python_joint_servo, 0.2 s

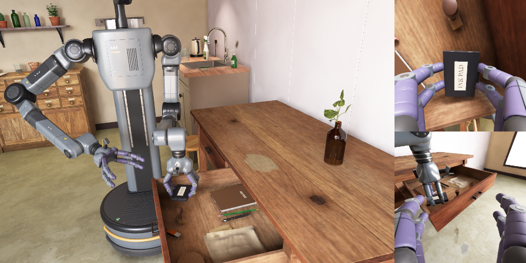R joints 12 61 -61 109 -127 -7 -100, 495 -27 187, 62 71 -34, 75 -66 0, 151, tips 22 -87 176, 22 87 176, -22 87 176, -22 -87 176. L joints -2 -3 -11 98 -3 -96 80, 521 200 67, 1 0 -100, -35 -94 0, 67, tips 22 44 175, 22 -42 173, -22 -43 174, -22 44 174. Torso joints 604. Camera 1596 122 765, -92 14 -36, 17 98 -5
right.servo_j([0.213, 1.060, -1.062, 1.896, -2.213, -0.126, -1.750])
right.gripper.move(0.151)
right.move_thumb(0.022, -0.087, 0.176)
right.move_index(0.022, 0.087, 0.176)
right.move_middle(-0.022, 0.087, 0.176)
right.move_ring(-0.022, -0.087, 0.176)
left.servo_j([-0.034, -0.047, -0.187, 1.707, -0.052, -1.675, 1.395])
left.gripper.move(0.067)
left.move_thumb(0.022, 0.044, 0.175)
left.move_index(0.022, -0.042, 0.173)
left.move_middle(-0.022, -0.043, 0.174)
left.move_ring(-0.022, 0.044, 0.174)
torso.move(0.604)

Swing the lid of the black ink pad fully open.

right.servo_j([0.224, 1.011, -1.061, 1.863, -2.219, -0.105, -1.760])
left.servo_j([0.005, -0.030, -0.200, 1.783, -0.026, -1.791, 1.354])
left.gripper.move(0.052)
left.move_thumb(0.022, 0.037, 0.174)
left.move_index(0.022, -0.033, 0.172)
left.move_middle(-0.022, -0.033, 0.172)
left.move_ring(-0.022, 0.032, 0.172)
